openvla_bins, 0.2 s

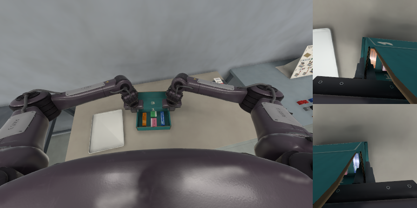R 90 31 719, -1 36 93, 100 -5 3, 2. L -134 40 715, -1 36 93, 100 -4 2, 2. Base. Camera 790, 0 -52 -85

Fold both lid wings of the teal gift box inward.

124 140 132 162 133 148 1 133 140 132 162 120 110 0 128 128 128
